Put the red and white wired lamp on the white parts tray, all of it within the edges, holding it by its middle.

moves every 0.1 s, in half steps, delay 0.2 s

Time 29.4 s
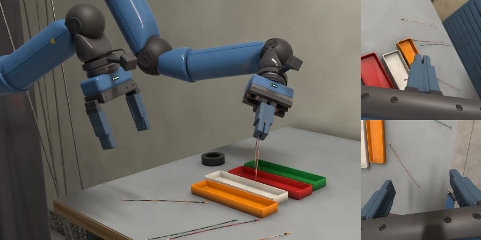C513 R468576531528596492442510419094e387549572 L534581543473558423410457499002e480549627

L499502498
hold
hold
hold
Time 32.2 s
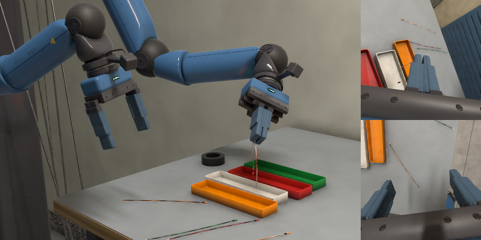C513 R468576532528596492442510419094e387549572 L533583542474556421414450493002e479550627

L497530503500508500500
L497530503500504500500
L496528506501504497500
L487522511501514491500
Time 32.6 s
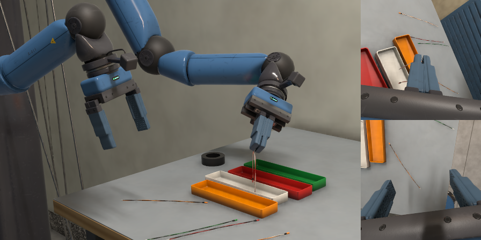C513 R468576532528596492442510419094e387549572 L532589543468555423413450501002e481548626

L478516516499526485500
L477510518498532482500
L479510520497532480500
L479510520496532480500
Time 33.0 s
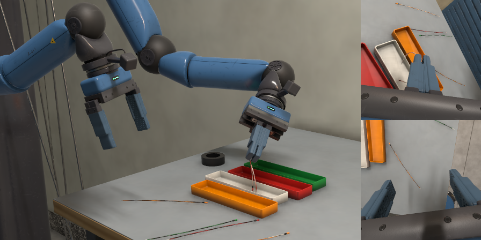C513 R468576532528596492442510419094e387549572 L529593545463557427411456510002e482548626

L481512519494530483500
L483512518494530483500
L483512518492532484500
L483516518492532484500
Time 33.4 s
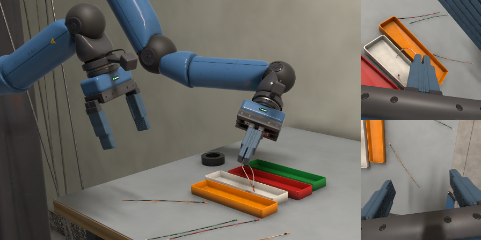C513 R468576532528596492442510419094e387549572 L525596549455561435411470533002e482548626

L485518520491532484500
L485518520491532484500
L487520519489530485500
L485522520487532487500
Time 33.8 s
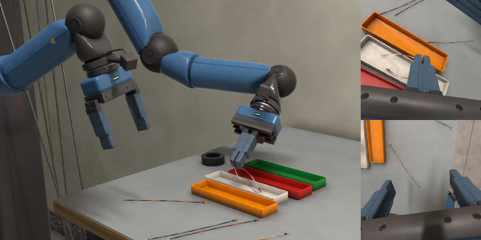C513 R468576532528596492442510419094e387549572 L521600554447563443420485558002e484547625

L485524520489530487500
L487526517492520490500
L487528513496510495500
L491524509497504499500
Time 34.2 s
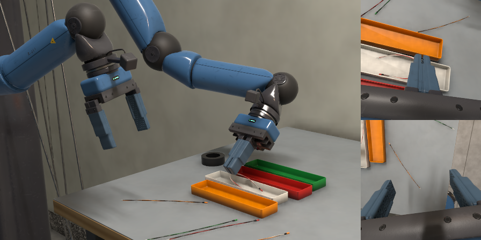C513 R468576532528596492442510419094e387549572 L518605558442564450434499575002e485546625

L496516506
L499508503
hold
hold
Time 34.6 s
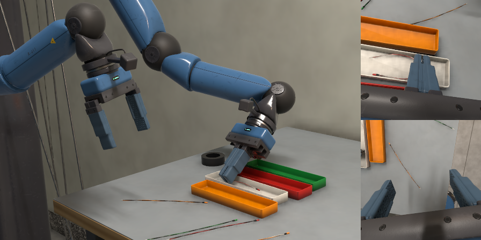C513 R468576532528596492442510419094e387549572 L517609560441564451436501577002e485546625

hold
L498500501500500500511
hold
hold
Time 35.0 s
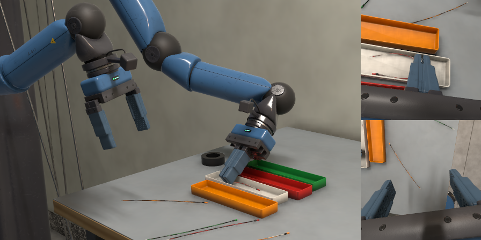C513 R468576532528596492442510419094e387549572 L517610560441564451436501577002e485546625

hold
hold
hold
L500494500
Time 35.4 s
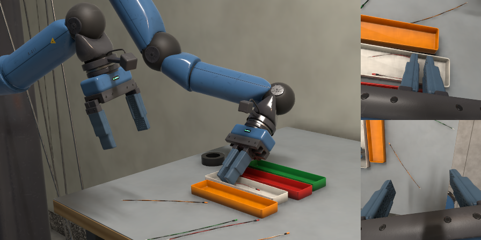C513 R468576532528596492442510419094e387549572 L517610560441564451436501577013e485546625

L500484500
L501470502
L500456500
L503442501501494502540
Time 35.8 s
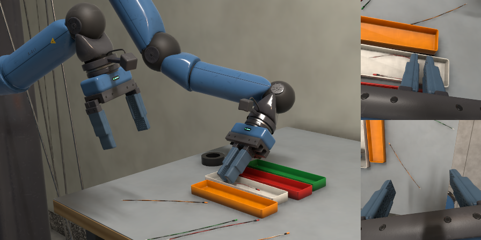C513 R468576532528596492442510419094e387549572 L517607560441564451436501577013e484547626

L511430503497484505540
L523426507494476506540
L533426510494472506540
L534438512494476506540
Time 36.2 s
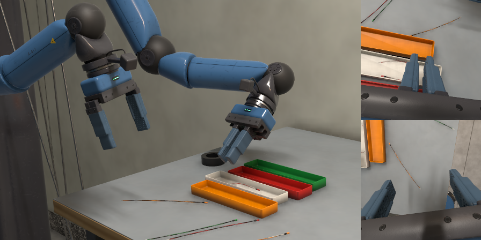C513 R468576531528596492442510419094e387549572 L519594560444562445430500571013e480550629

L531456511494482506540
L523474505497488503540
L511488501498494501537
hold
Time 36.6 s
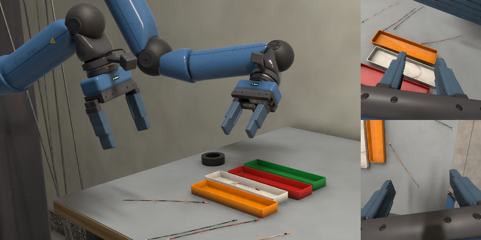C513 R468576532528596492442510419094e387549572 L525583562451558435420500560057e480550632

hold
hold
hold
hold
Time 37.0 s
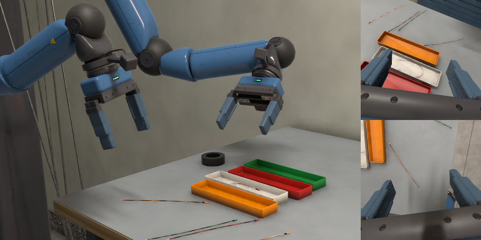C513 R468576532528596492442510419094e387549572 L526582562453558433418500558094e480550632

hold
hold
hold
hold
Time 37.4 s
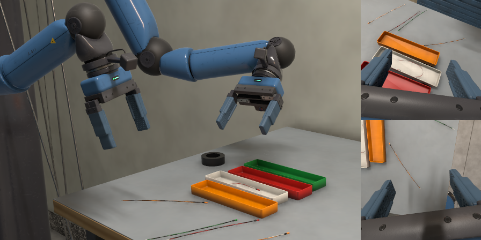C513 R468576532528596492442510419094e387549572 L526582562453558433418500558094e480550632

hold
hold
hold
hold
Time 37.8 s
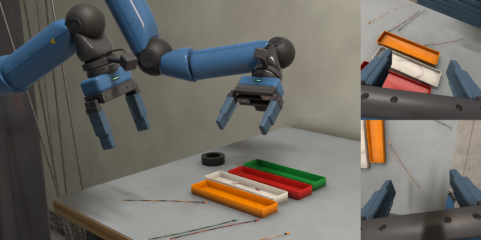C513 R468576532528596492442510419094e387549572 L526582562453558433418500558094e480550632

done
